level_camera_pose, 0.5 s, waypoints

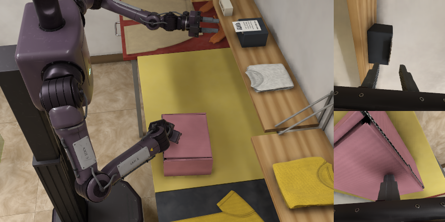R 11 1252 956, 23 84 48, -90 -1 44, 0. L 212 984 1374, 99 1 -14, 1 -100 2, 40. Base. Camera 1397, -1 75 66, 100 1 0
R503813489523584548410499544000 L553746594599501486501400502040 B500500500

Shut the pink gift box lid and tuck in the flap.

L556746594599501486501400501040
